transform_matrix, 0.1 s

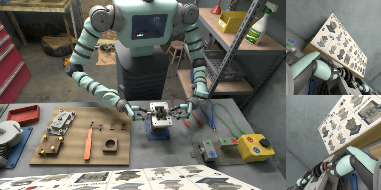R 488 -114 124, 26 97 -1, 97 -26 0, 1, tips 11 30 103, 14 50 105, 6 38 53. L 510 -10 127, -15 -99 0, -99 15 0, 2, tips 15 -29 104, 13 -51 105, 5 -37 58. Base. Camera 871 -292 678, -65 24 -72, 29 96 6
right matrix: 0.002 0.965 0.262 0.488 0.005 -0.262 0.965 -0.114 1.000 -0.001 -0.006 0.124; gripper: 0.001; thumb: 0.011 0.030 0.103; index: 0.014 0.050 0.105; middle: 0.006 0.038 0.053
left matrix: 0.000 -0.989 -0.151 0.510 -0.003 0.151 -0.989 -0.010 1.000 0.000 -0.003 0.127; gripper: 0.002; thumb: 0.015 -0.029 0.104; index: 0.013 -0.051 0.105; middle: 0.005 -0.037 0.058
base: 0.000 0.000 0.000

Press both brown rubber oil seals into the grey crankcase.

right matrix: 0.001 0.966 0.260 0.490 0.001 -0.260 0.966 -0.106 1.000 -0.001 -0.001 0.125; gripper: 0.000; thumb: 0.013 0.030 0.103; index: 0.014 0.049 0.104; middle: 0.006 0.037 0.057
left matrix: -0.003 -0.988 -0.153 0.509 -0.002 0.153 -0.988 -0.019 1.000 -0.003 -0.002 0.127; gripper: 0.000; thumb: 0.013 -0.030 0.103; index: 0.013 -0.049 0.104; middle: 0.005 -0.037 0.060
